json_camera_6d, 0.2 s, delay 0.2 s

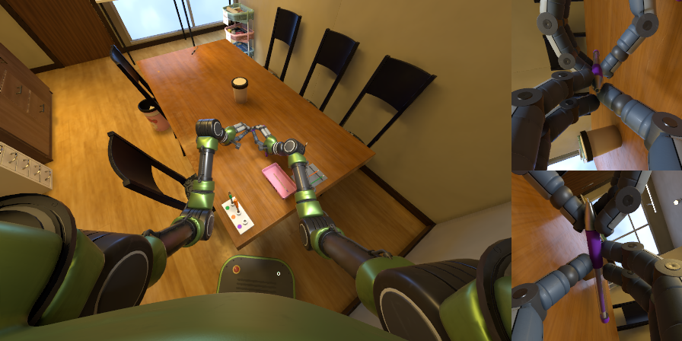R -5 -200 852, -65 -68 33, 32 -64 -70, 5, tips 0 -11 145, 12 11 146, -12 11 146. L -44 -194 830, 70 -36 62, -35 59 73, 0, tips 0 9 145, 12 -11 148, -12 -4 145. Base. Camera 741, 0 -54 -84
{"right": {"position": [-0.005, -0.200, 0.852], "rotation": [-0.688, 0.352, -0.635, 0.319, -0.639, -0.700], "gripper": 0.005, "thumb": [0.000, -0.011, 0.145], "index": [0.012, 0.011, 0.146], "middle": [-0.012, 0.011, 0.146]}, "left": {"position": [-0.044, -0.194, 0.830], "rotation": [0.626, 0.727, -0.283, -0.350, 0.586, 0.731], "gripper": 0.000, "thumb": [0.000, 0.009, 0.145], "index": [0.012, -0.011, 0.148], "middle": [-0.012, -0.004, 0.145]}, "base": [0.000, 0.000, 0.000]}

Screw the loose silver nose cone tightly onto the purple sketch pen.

{"right": {"position": [-0.005, -0.201, 0.852], "rotation": [-0.688, 0.352, -0.634, 0.319, -0.639, -0.700], "gripper": 0.000, "thumb": [0.000, 0.005, 0.137], "index": [0.012, -0.003, 0.140], "middle": [-0.012, -0.001, 0.141]}, "left": {"position": [-0.041, -0.196, 0.826], "rotation": [0.086, 0.901, 0.425, -0.716, -0.241, 0.655], "gripper": 0.000, "thumb": [0.000, 0.005, 0.144], "index": [0.012, 0.000, 0.144], "middle": [-0.012, -0.004, 0.145]}, "base": [0.000, 0.000, 0.000]}
